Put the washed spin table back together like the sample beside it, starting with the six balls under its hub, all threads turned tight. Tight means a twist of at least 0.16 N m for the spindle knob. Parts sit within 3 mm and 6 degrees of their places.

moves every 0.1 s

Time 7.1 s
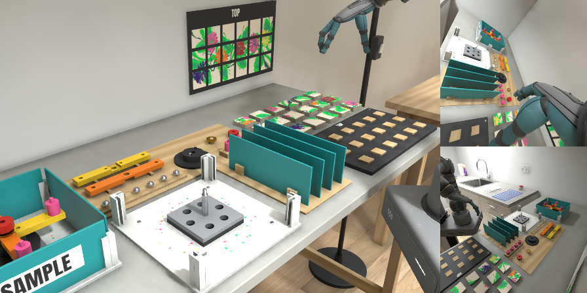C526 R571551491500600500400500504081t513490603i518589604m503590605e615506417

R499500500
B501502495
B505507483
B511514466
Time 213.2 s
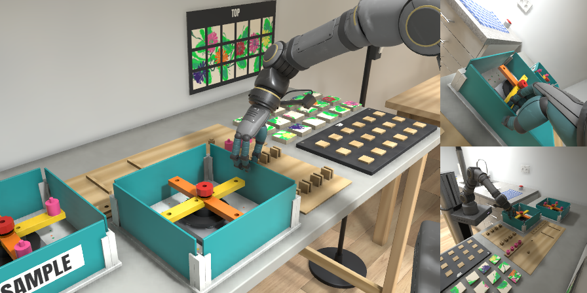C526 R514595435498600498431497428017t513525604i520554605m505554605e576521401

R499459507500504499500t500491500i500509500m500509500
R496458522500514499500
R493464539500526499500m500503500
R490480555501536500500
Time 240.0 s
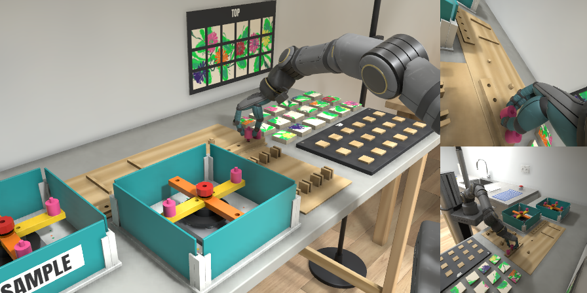C526 R518607500500600500407500536016t513524604i520552605m506551605e572543422

R483451470500489500500
R476453456500485500500
R471460445500481500500e495474472
R467468439499479500500e494477472
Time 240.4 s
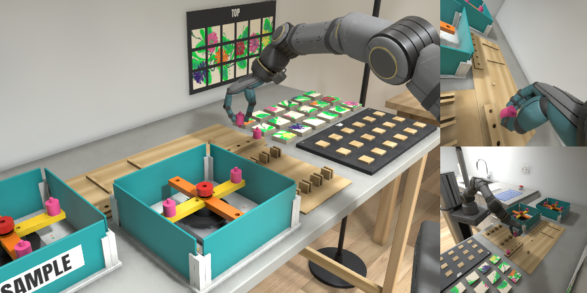C526 R510591486500600500402500520016t513524604i520552605m506551605e572535416

R465474436499477500500t500510497i500496499m499495498e493482473
R464477435499477500500
R464478434499477500500t500509497i500497499
R464478434499477500500
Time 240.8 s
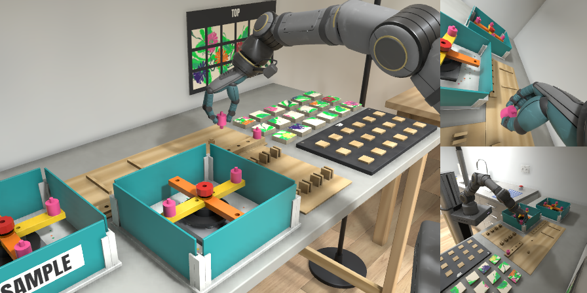C526 R500584468500600500400500498015t513524604i520552605m505551605e569530407

R464480434499477501500
R464483434499477501500t500509498
R464490433499477501500
R464500433499476500500
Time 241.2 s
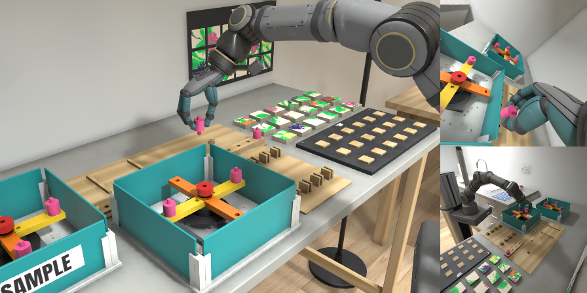C526 R487579445499600499405499470016t513524604i520553605m505551605e567528402

R468515440499479500500
R474532452499483500500
R483540468499488500500
R491539483
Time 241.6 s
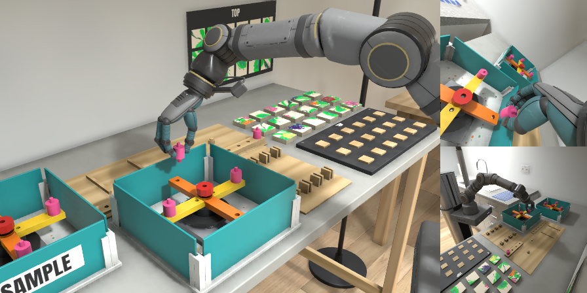C526 R478588430500600498412499453015t513524604i520553605m505551605e563531399

R496529493
hold
hold
hold
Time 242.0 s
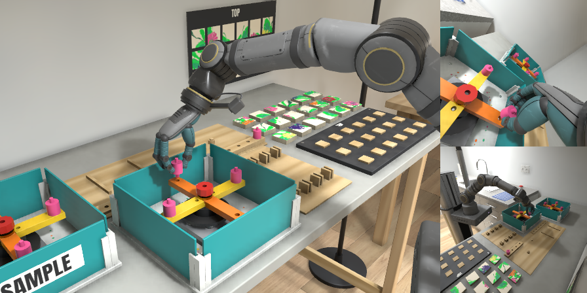C526 R478593429500600498412499452015t513524604i520553605m505551605e561533400

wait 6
R500502501502500500500
R499504501503500500500
R499505501e497501495
hold
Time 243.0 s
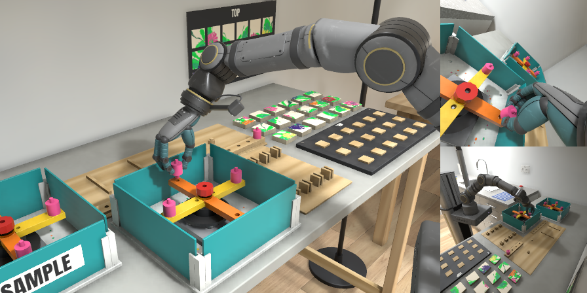C526 R477594429500600500412500452015t513524604i520553605m505551605e561533399

R500503501
R500503501
R500504500
R500504500
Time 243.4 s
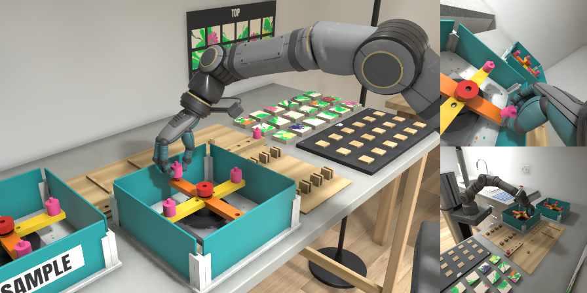C526 R477596429500600500412500452015t513524604i520553605m505551605e560533398

hold
hold
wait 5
R500501500
R500503500
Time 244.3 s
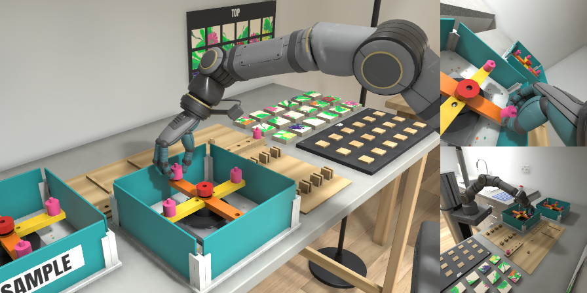C526 R477596429500600500412500452015t513524604i520553605m505551605e560534398

R500504500
R501505501
hold
Rt500507498i499498499m500496498
